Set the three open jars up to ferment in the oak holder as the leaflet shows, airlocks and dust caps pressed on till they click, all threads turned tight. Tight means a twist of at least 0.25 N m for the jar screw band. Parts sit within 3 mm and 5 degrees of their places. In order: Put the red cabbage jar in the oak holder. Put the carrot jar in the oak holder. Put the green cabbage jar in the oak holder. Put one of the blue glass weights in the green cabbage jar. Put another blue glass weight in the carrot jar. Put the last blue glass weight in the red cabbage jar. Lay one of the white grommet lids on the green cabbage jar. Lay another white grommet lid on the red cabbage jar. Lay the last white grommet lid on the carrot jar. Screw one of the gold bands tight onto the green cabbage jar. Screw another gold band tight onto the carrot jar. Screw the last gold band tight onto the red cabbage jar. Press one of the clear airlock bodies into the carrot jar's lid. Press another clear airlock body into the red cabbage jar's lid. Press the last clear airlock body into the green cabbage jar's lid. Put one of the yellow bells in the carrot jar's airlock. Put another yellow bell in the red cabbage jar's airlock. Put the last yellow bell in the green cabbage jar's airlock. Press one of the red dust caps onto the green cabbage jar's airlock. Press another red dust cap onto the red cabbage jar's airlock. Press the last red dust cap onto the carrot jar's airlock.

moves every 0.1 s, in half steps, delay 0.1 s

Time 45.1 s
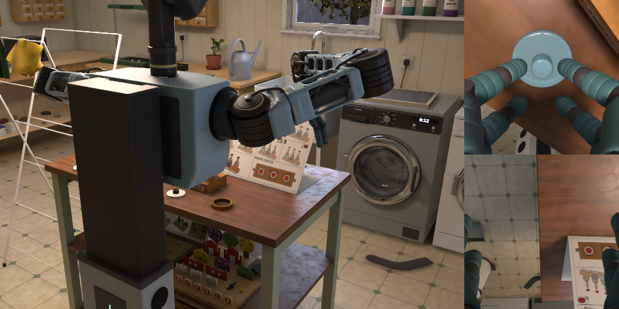C520 R554606572500600500417500556112t519434631i519566631m481566631r481434631e578546499 L411667641500600500598500521022t519520630i519481630m481481630r481518630e364572594

Lt499500500i500500501m500500501r500500501
Lt500495499i500507498m500507498r500493498
L500498497t500491497i500514495m500514495r500486495
L500486497t500489496i500516493m500516493r500484493
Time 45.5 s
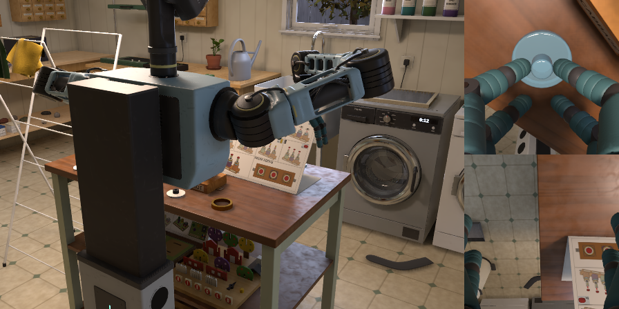C520 R554606572500600500417500556112t519434631i519566631m481566631r481434631e578546499 L410667641500600500598500521016t518517631i519484631m481484631r481516631e364572593

L501468499500498500500i500515494
L501436504500488500500m500506498r500494498
L501410513500476500500t500491497i500513495m500505498r500495498
L503390523500462500500m500504499r500496499
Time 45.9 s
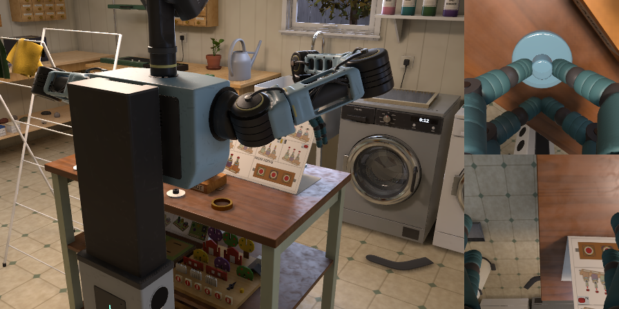C520 R554606572500600500417500556112t519434631i519566631m481566631r481434631e578546499 L410662641500600500597500523012t519514630i519486630m481494627r481506627e363572592

L504380533500452500500t500492498i500512496
L504376538501446501500t500493498i500511496m500503499r500497499
L504380541500448500500t500494498i500510496m500502499r500498499
L505390540500456500500t500495498i500508497m500499500r500501500
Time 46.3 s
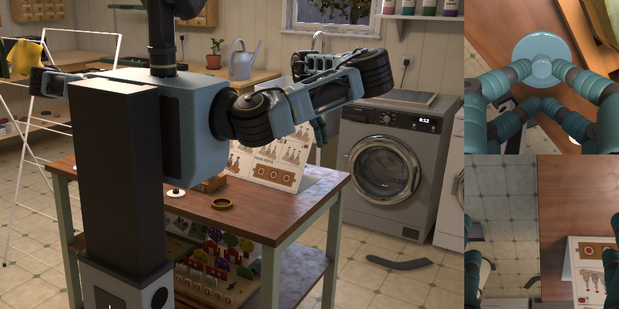C520 R554606572500600500417500556112t519434631i519566631m481566631r481434631e578546499 L411642647500600501588499548013t519514631i519486631m481493628r481506628e361570590

L507406535499466501500t500497499i500506498m500498501r500502501
L505430525i500505498m500497501r500503501
L503452517t500497499i500505499
L501474507501498501500
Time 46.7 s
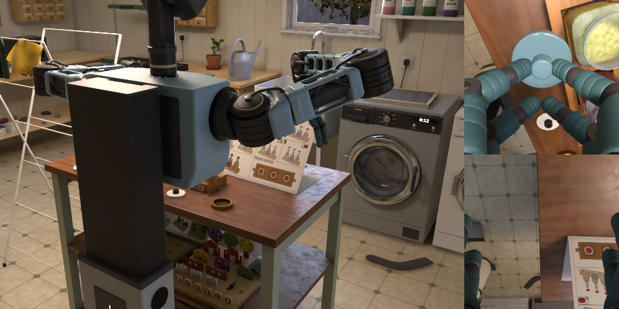C520 R554606572500600500417500556112t519434631i519566631m481566631r481434631e578546499 L412625654500600501575500566014t519515631i519485631m481492629r481508629e364568593

Li500506498m500500501r500499500
Lt500496499i500507498m500501500r500499500
L500498497
Lt500497499i500506498
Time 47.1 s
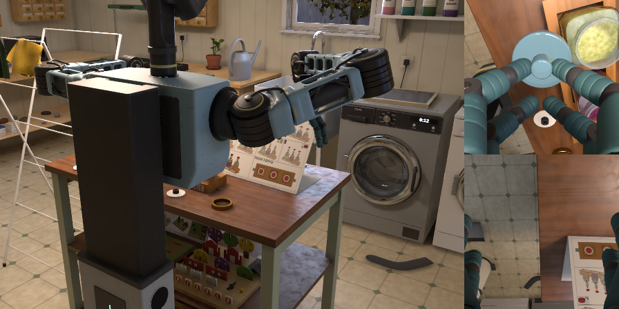C520 R554606572500600500417500556112t519434631i519566631m481566631r481434631e578546499 L412622655499600501574500567014t519515631i519485631m481491629r481509629e365568594

L503500500t500498499i500504498m500498500r500502500
L511504506i500503499m500497501r500503501
L522510517r500503501
L545520537499500501500t500496499i500506498m500501500r500499500
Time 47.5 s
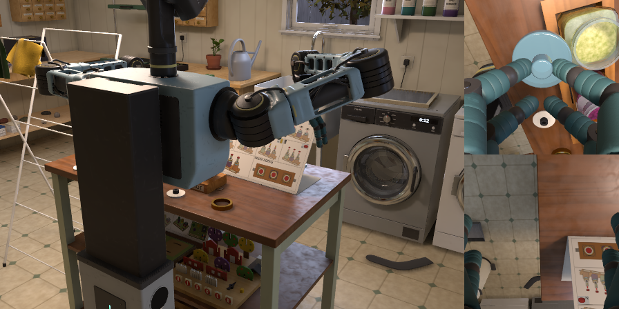C520 R554606572500600500417500556112t519434631i519566631m481566631r481434631e578546499 L413622656499600501574500567014t519515631i519485631m481489630r481510629e365568594

Re500502503 L562532551t500495499i500509497m500504499r500496499e566492561
L566538553499500501500t500495498m500504498
L556538546m500503499
L535532527501500501500t500496499i500506498m500499500r500501500
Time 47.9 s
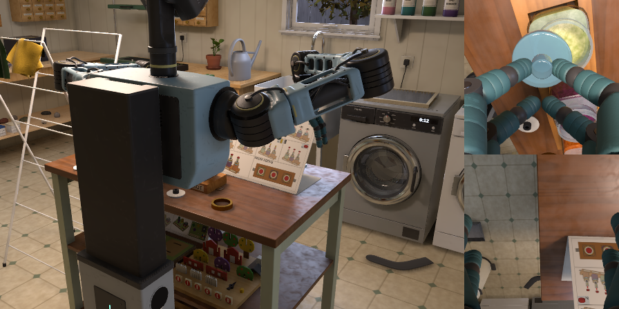C520 R554607572500600500417500556112t519434631i519566631m481566631r481434631e578546499 L423628665499600499574502567013t519515631i519485631m481492629r481508629e375567603

L515528510t500497500i500505499m500498501r500502501
L503522500
L500522497t500497499i500504499m500498501r500502501
L500524497t500498499m500497501r500503501
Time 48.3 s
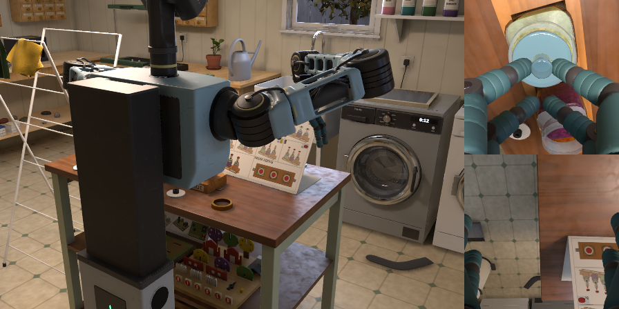C520 R554606572500600500417500556112t519434631i519566631m481566631r481434631e578546499 L426634667498600499574502567014t519515632i519485631m481491629r481509630e380568607

L500530497i500503499
L500530497r500503501
L500526497i500502499m500498501
L500516497t500499500
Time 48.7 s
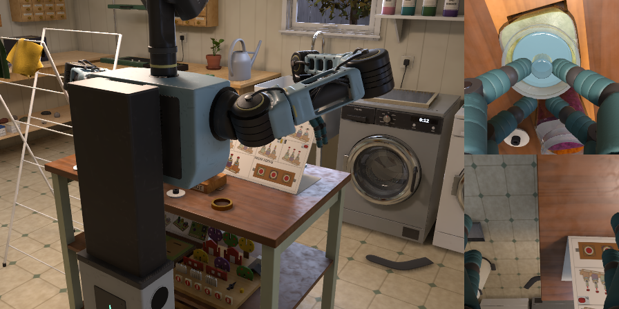C520 R554606572500600500417500556112t519434631i519566631m481566631r481434631e578546499 L426639667498600499574502567014t519515631i519485632m481488630r481512630e381569608

hold
Li500502499m500499500
hold
hold
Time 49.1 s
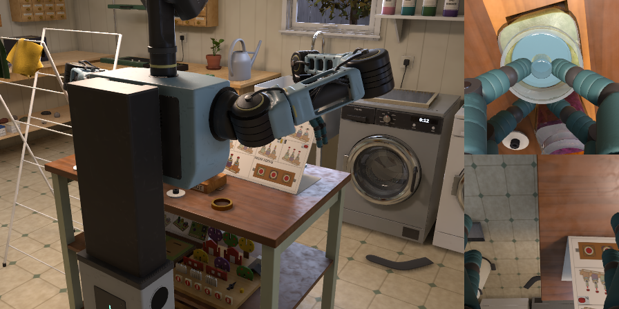C520 R554606572500600500417500556112t519434631i519566631m481566631r481434631e578546499 L426640667498600500574502567014t519514631i519485631m481487631r481513631e381570608

Li500501500
Li500501500
Lt500503500i500498500m500498500r500502500
Lt500505500i500496500m500496500r500505500
Li500495500m500496500
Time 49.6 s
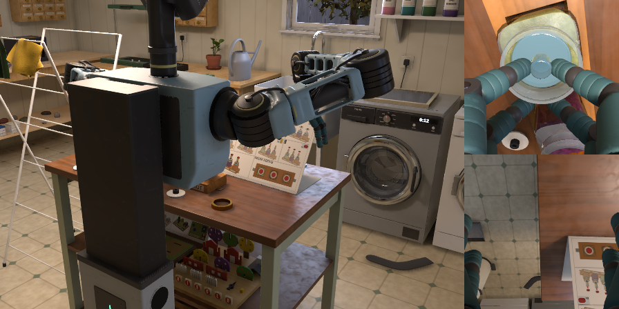C520 R554606572500600500417500556112t519434631i519566631m481566631r481434631e578546499 L426640667498600500574502567014t519514631i519485631m481486631r481514631e381570608

hold
Lt500506501i500494501
Lt500506501i500493501
L500494497t500507502i500492502
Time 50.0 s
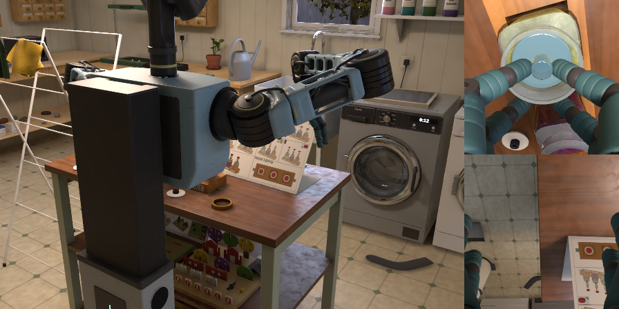C520 R554606572500600500417500556112t519434631i519566631m481566631r481434631e578546499 L426640667498600500574502567014t519515630i519485630m481483631r481517631e381570608

L500478497t500508502i500490502
L501460496t500508502i500490502
L504444490t500506501i500491502
L517442469500508500500t500501500i500499500m500499500r500501500
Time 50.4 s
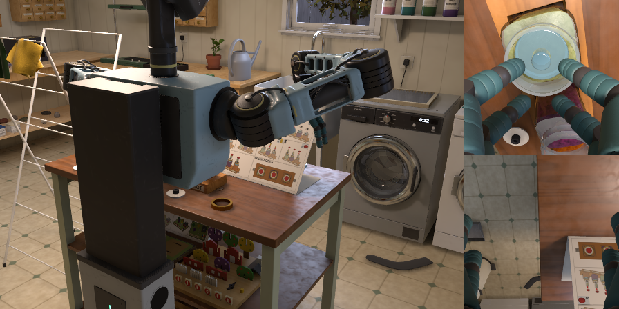C520 R554606572500600500417500556112t519434631i519566631m481566631r481434631e578546499 L426636667498600500574502567029t518523632i519477631m481482631r481518631e381569607

L536450439500520500500t500497499i500504499
L553466411499534499500t500496499i500505499
L563482393499548499500r500501500
L569496385497558500500i500502500
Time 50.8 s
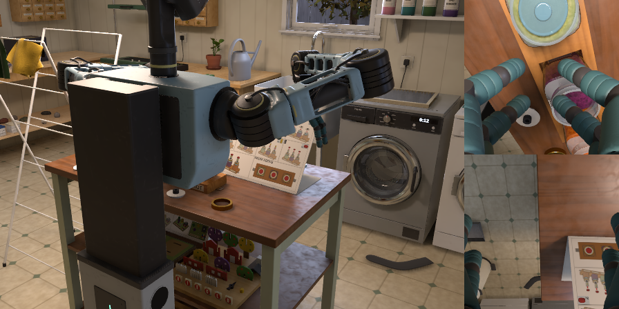C520 R554606572500600500417500556112t519434631i519566631m481566631r481434631e578546499 L433628657498600501583501556025t518520631i519479631m481482631r481518631e377568605

L572506382497564500500t500499500
L570512380496568499500i500501500
Re499500504 L570516380497570497500e515496510
L570518380497568497500
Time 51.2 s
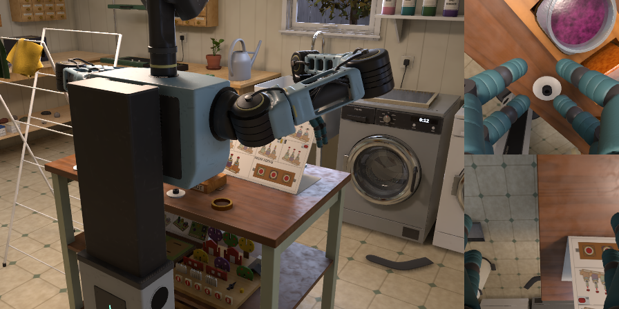C520 R554606572500600500417500556112t519434631i519566631m481566631r481434631e578546499 L445629636499600501598501521023t518519631i519481631m481482631r481519631e376568604

L572518382497562497500
L566520387496552499500
L560520399496540499500
L549516416499526499500
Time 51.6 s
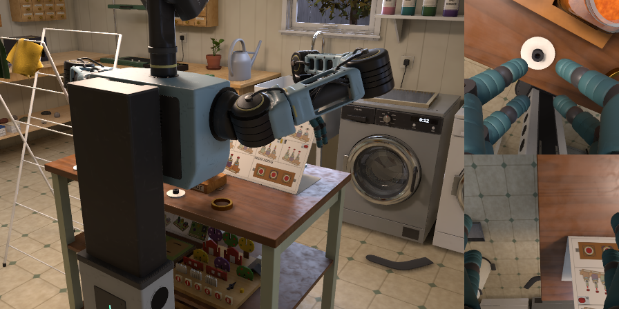C520 R554606572500600500417500556112t519434631i519566631m481566631r481434631e578546499 L457633617499600500599501485022t518519631i519481631m481482631r481519631e381568608

L534512438499514499500
L520506461
L509504480
hold
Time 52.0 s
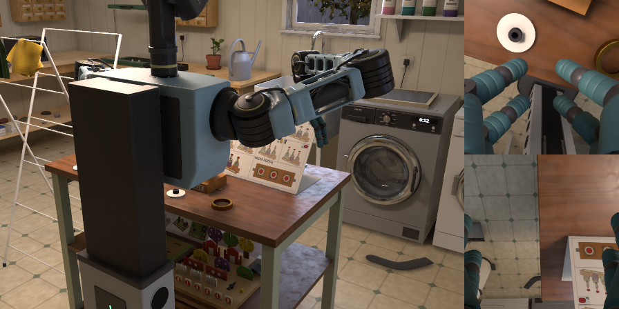C520 R554606572500600500417500556112t519434631i519566631m481566631r481434631e578546499 L463635607500600500597500476022t518519631i519481631m481482631r481519631e387569611

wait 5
L499500499
hold
hold
B500499501
B499497504
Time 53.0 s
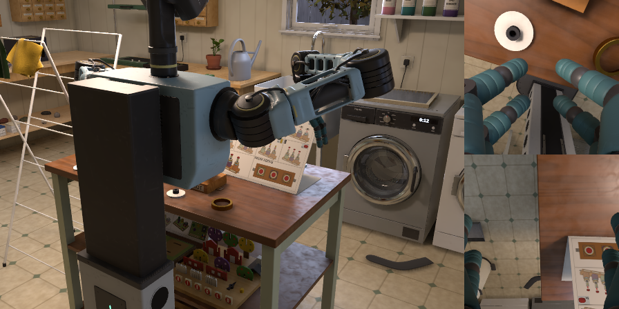C520 R554606572500600500417500556112t519434631i519566631m481566631r481434631e578546499 L463635606500600499597500476022t518519631i519481631m481482631r481519631e388569611

B498494508
B497490513
B496486518
B495483522
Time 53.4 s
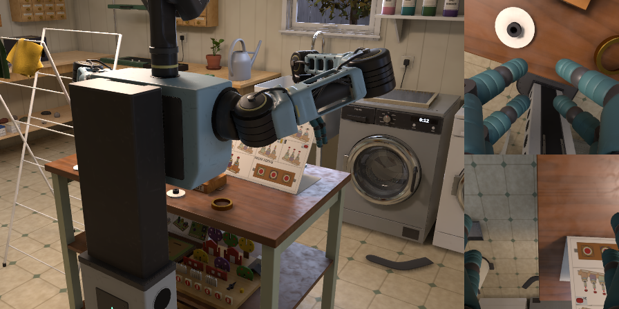C520 R553606573500600500416500554112t519434631i519566631m481566631r481434631e579546500 L462635605500600499598500478022t518519631i519481631m481482631r481519631e387569608

B495480526
B494476530
B493473535
B492470539
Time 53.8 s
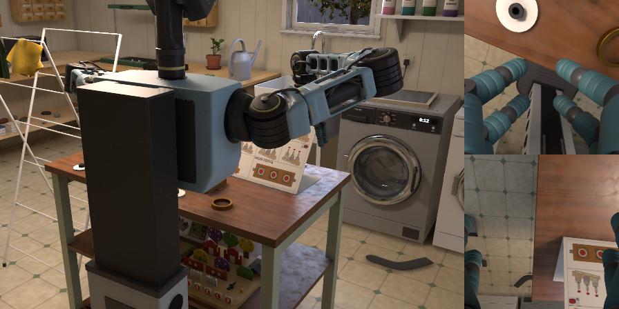C520 R554606573500600500412500547112t519434631i519566631m481566631r481434631e585546503 L460635599500600499599500486022t518519631i519481631m481482631r481519631e385569596

B491467543
B490463547
B490461551
B490458555
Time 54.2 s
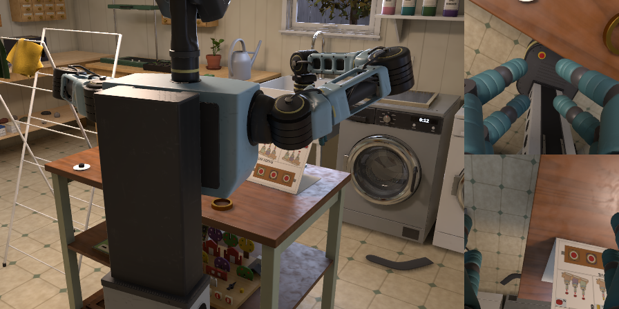C520 R554606574500600500407500536112t519434631i519566631m481566631r481434631e593546508 L458635588500600499600500498022t518519631i519481631m481482631r481519631e383569575

B489455558
B489452561
B488450564
B488447568
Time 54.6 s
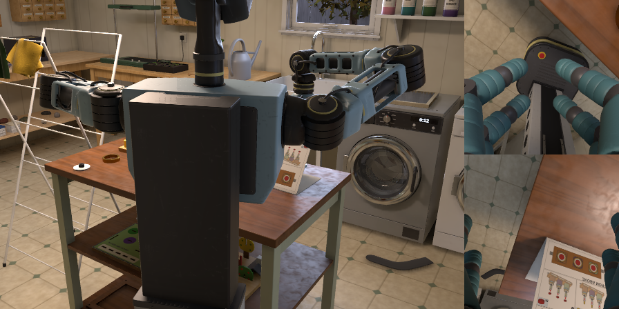C520 R553606576500600500402500520112t519434631i519566631m481566631r481434631e604546518 L457635573500600499599500515022t518519631i519481631m481482631r481519631e386569548

B487445571
B487443573
B486441575
B486439578
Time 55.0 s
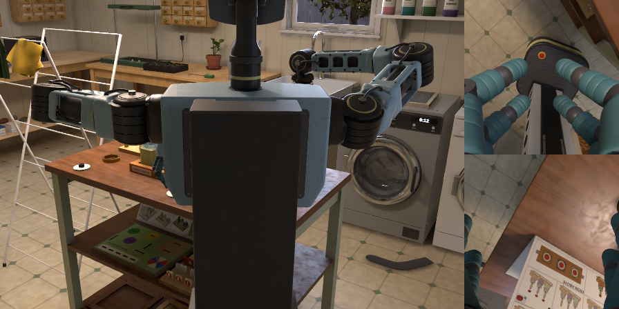C520 R553606578500600500400500499112t519434631i519566631m481566631r481434631e614546531 L459635555500600500594500535022t518519631i519481631m481482631r481519631e394569516

B486437580
B486436582
B486435584
B486434585
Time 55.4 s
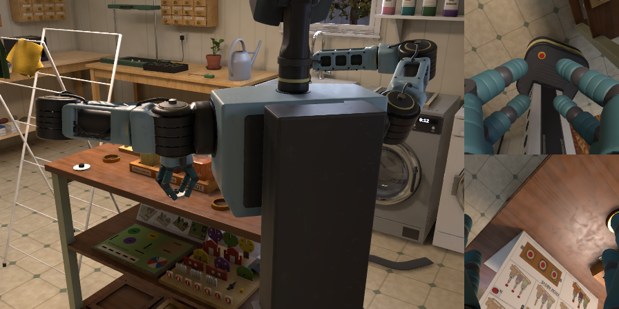C520 R552606579500600500403500475112t519434631i519566631m481566631r481434631e622546549 L466635535500600500583500556022t518519631i519481631m481482631r481519631e412569482

B486432586
B485431588
B485431589
B485431589
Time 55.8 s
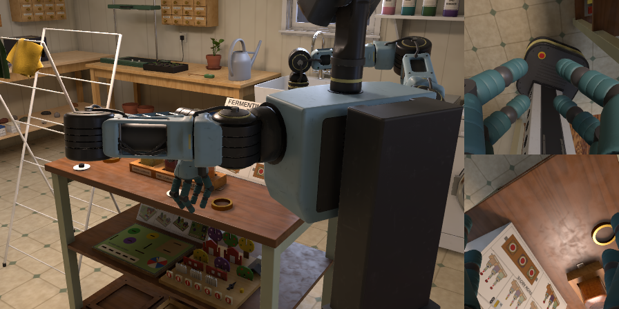C520 R550606581500600500413500451112t519434631i519566631m481566631r481434631e626546570 L479635517501600500566500576022t518519631i519481631m481482631r481519631e440569452

B485430589
B485430589
B485431589
B486431588
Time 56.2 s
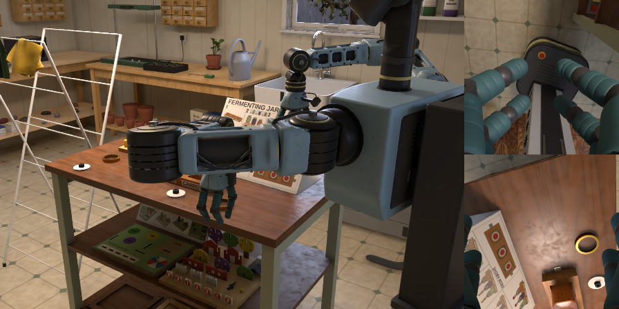C520 R548606583500600500428500430112t519434631i519566631m481566631r481434631e624546591 L496635501501600500543500590022t518519631i519481631m481482631r481519631e476569429

B486431588
B485432588
B485433587
B485433585
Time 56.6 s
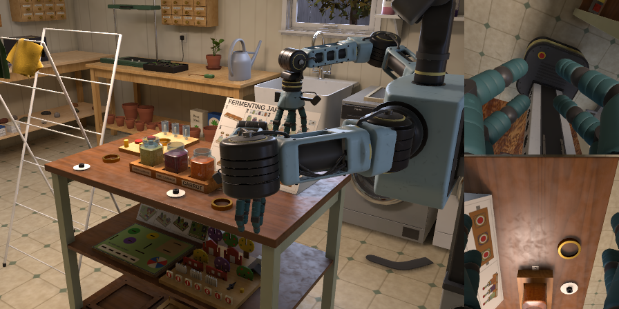C520 R546606584500600500449500414112t519434631i519566631m481566631r481434631e617546611 L517635491501600500518500598022t518519631i519481631m481482631r481519631e516569416

B486434583
B486436581
B486438580
B486440578
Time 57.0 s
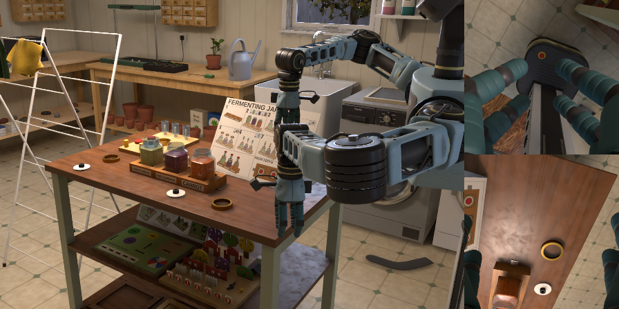C520 R544606584500600500472500404112t519434631i519566631m481566631r481434631e606546628 L538635487500600500494500600022t518519631i519481631m481482631r481519631e556569414

B487441575
B487443573
B488445570
B488448567
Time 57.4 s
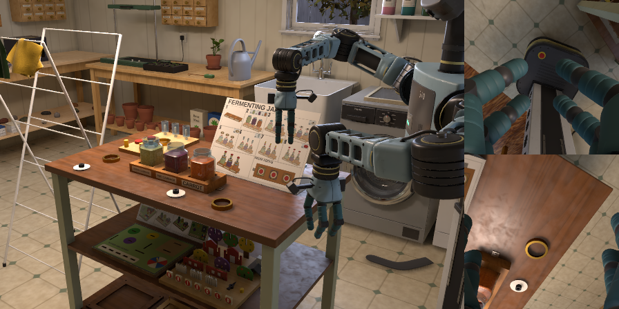C520 R542606583500600500494500400112t519434631i519566631m481566631r481434631e592546641 L558635488500600500471500596022t518519631i519481631m481482631r481519631e592569420

B488450564
B489453561
B489456558
B490458554
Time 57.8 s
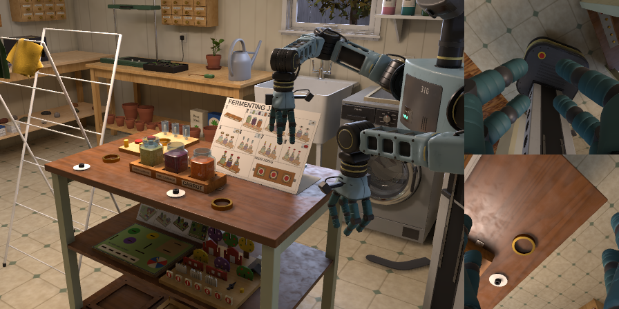C520 R540606583500600500513500401112t519434631i519566631m481566631r481434631e578546649 L574635492500600500454500589022t518519631i519481631m481482631r481519631e620569432

B490461550
B491464546
B491467542
B492470539
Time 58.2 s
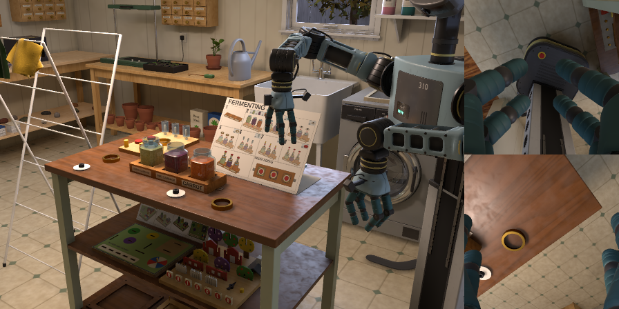C520 R538606582500600500528500404112t519434631i519566631m481566631r481434631e567546653 L586635498500600500441500581022t518519631i519481631m481482631r481519631e641569445

B493474535
B494477530
B495480525
B495483521
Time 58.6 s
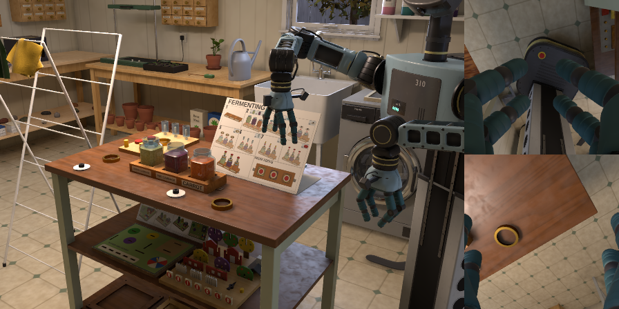C520 R538606581500600500538500408112t519434631i519566631m481566631r481434631e558546655 L594635502500600500433500574022t518519631i519481631m481482631r481519631e654569456

B496487517
B497491513
B499494508
hold
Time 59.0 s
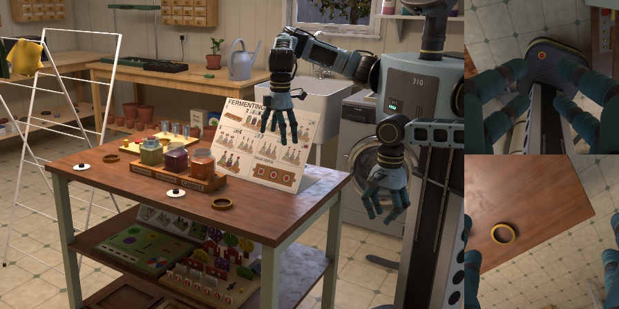C520 R537606581500600500543500410112t519434631i519566631m481566631r481434631e554546655 L597635505500600500429500570022t518519631i519481631m481482631r481519631e660569462

hold
hold
hold
hold
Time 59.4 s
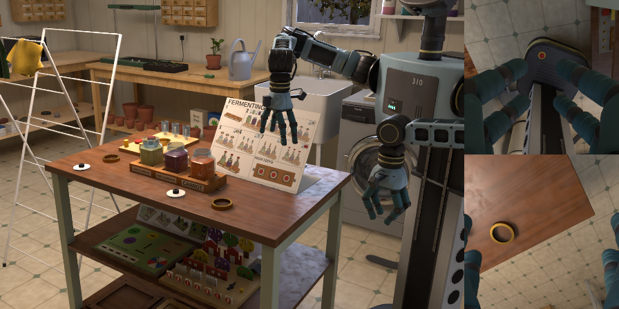C520 R537607581500600500543500410112t519434631i519566631m481566631r481434631e553546655 L598635505500600500428500570022t518519631i519481631m481482631r481519631e660569463

hold
hold
hold
R503484503t500511500i500490500m500490500r500510500
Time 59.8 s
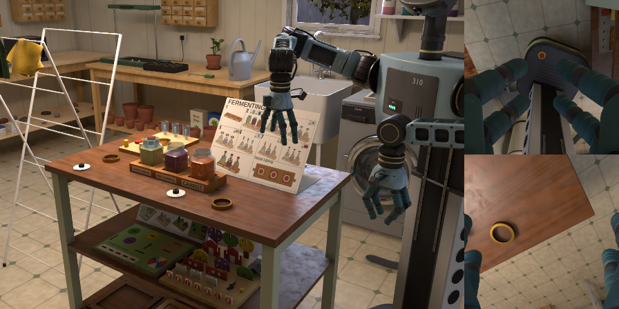C520 R537606581500600500543500410112t519434631i519566631m481566631r481434631e553546656 L598635505500600500428500570022t518519631i519481631m481482631r481519631e660569463

R504464504t500512500i500488500m500488500r500512500
R510434513499496501500t500511500i500489500m500489500r500511500
R517412526496492501500t500510499i500490499m500490499r500510499
R529400547489484503500t500511500i500489500m500489500r500511500
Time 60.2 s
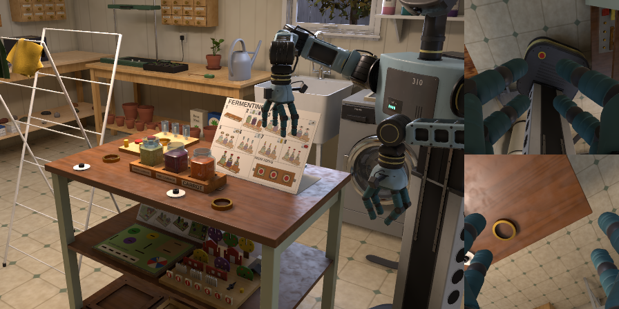C520 R538599582500600499545500410091t519447631i519554632m481554632r481446632e554545656 L598635505500600500428500570022t518519631i519481631m481482631r481519631e660569463

R538402567482476504500t500511500i500489500m500489500r500511500
R549414587480470506500t500512500i500489500m500489500r500511500
R556430599483466506500t500511500i500489500m500489500r500511500
R563446607487462507500t500512500i500489500m500489500r500511500
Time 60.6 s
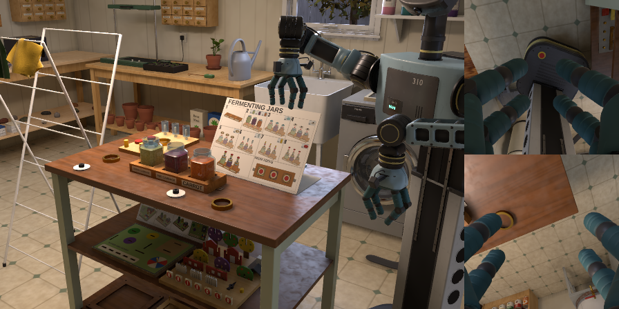C520 R545583593497599488557492418064t519461631i519541631m481541631r481459631e561544670 L598635505500600501428500570022t518519631i519481631m481482631r481519631e660569463

R566460609490458507500t500512500i500489500m500489500r500511500
R568472612494456508500t500505500i500488500m500488500r500512500
R570480614499454510500t500504500i500495500m500495500r500505500
R568486615503452511500t500502500i500495500m500495500r500505500
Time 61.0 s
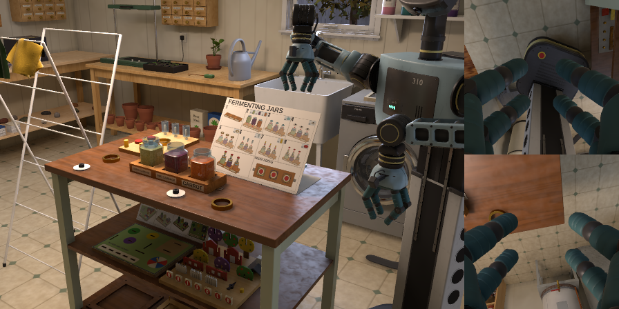C520 R556576613495598481576491436040t519473631i519529632m481529632r481471632e572553688 L598635505500600501428500570022t518519631i519481631m481482631r481519631e660569463

R566490612506452514500t500506498i500494498m500494498r500506498
R550494591506460511500t500501499i500498499m500498499r500502499
R533498565506470509500i500499500m500499500r500501500
R522498548506478506500t500498501
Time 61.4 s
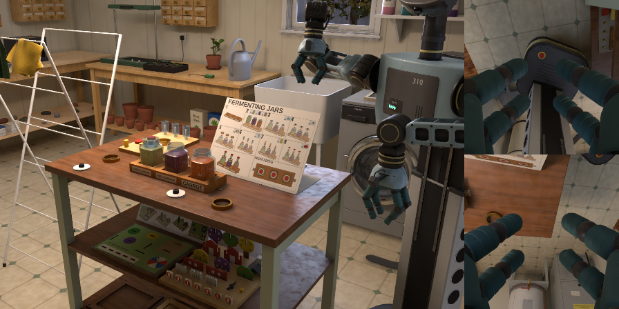C520 R566574631492598480591499458032t519476630i519524630m481524630r481476630e585566699 L598635506500600500428500570022t518519631i519481631m481482631r481519631e660569463

R518498541506482506500
R518498541504482507500e561496525
R521498547506480509500e579490526 Le499498499
R523494572508470514500e616490529
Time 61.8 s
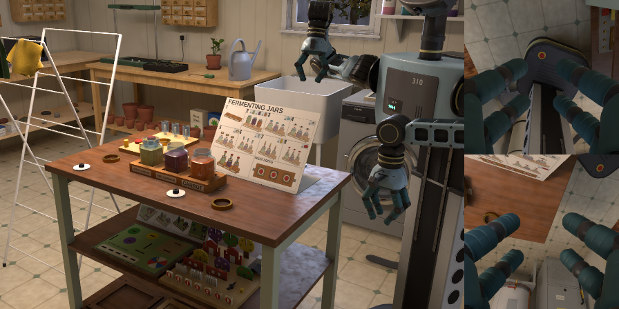C520 R569574638490598481595504469034t519475631i519525631m481525631r481475631e593570702 L597635505500600500428500570022t518519631i519481631m481482631r481519631e660569463

R525492602514458520500e645496522
R515492623518448524500e660496508
R503492629522444523500e643498497
R485492627524444521500e603494488
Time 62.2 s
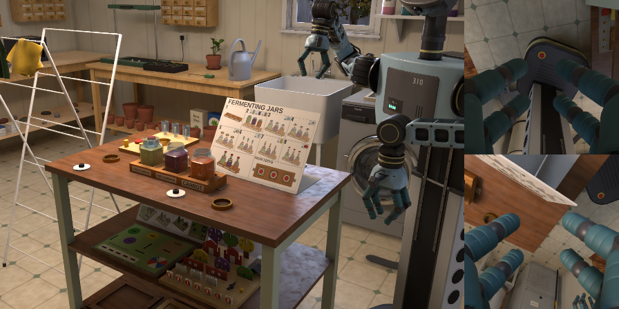C520 R571573656483597484599517496034t519475631i519525631m481525631r481475631e617570706 L598635506500600500428500570022t518519631i519481631m481482631r481519631e660569463

R468492624525444517500e564492491
R450494620525444514500e540478492
R437494615525442512500e523462495
R426494607527442510500e506440494
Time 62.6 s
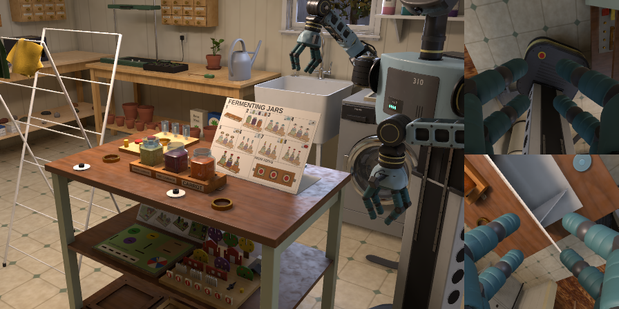C520 R565571678478597491591524533034t519475631i519525631m481525631r481475631e631568705 L598635505500600500428500570022t518519631i519481631m481482631r481519631e660569463

R416494600525444509500e489438497
R407496591525444509500e467438498
R400500587524444507500e448452501
R398510584524446507500e441458500
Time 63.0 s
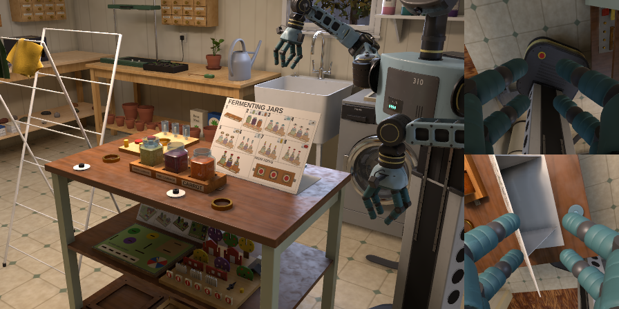C520 R550570696476597496573520566034t519475631i519525631m481525631r481475631e629557704 L598635505500600500428500570022t518519631i519481631m481482631r481519631e660569463

R398522581523446503500e429470499
R403538578521448499500
R407554574518448490500
R415574567514450486500
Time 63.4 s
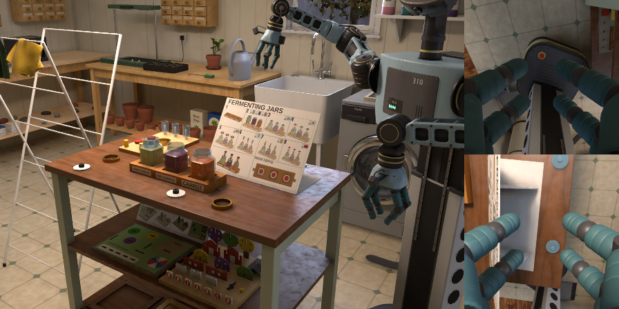C520 R532574710478597500546511588034t519475631i519525631m481525631r481475631e616551704 L598635506500600500428500570022t518519631i519481631m481482631r481519631e660569463

R422590560511452480500
R433604552506454480500
R445612543503456480500
R456620535502458487500
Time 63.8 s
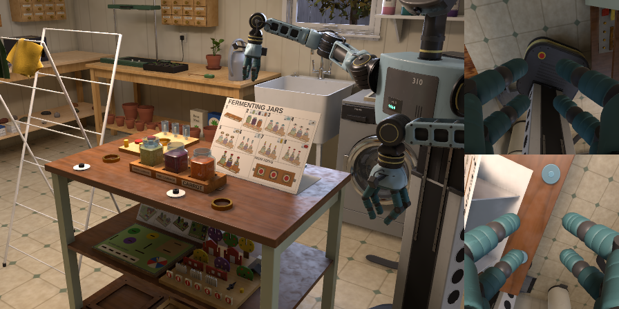C520 R518590721490599499519503598034t519475631i519525631m481525631r481475631e598555702 L597635506500600500428500570022t518519631i519481631m481482631r481519631e660569463

R464626527504460496500
R474628520504462501500
R481630515506466503500
R486630511503472503500
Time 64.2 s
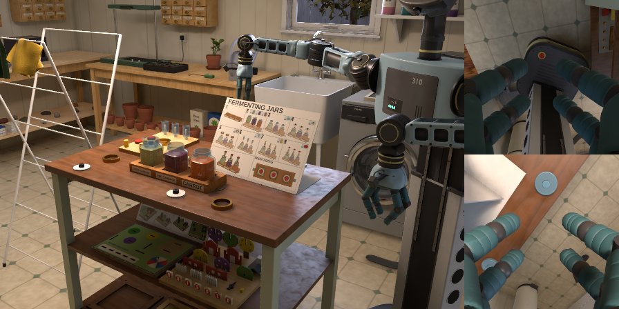C520 R512612726494600498494502600034t519475631i519525631m481525631r481475631e588561700 L598635506500600500428500570022t518519631i519481631m481482631r481519631e660569463

R489626508503480503500
R493608504501488501500
R499588501501494501500
R501572499
